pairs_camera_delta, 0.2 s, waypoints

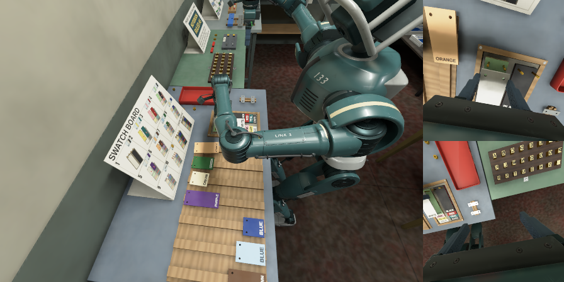R 171 -497 912, 5 61 79, 13 -79 60, 110. L 46 -95 894, 6 62 79, 13 -79 60, 57. Base. Camera 1515, -5 -61 -79

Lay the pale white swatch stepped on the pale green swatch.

L: position x=-4 y=+0 z=+1 grip=-11 | base forward=+0 left=+0 turn_left=+0.0
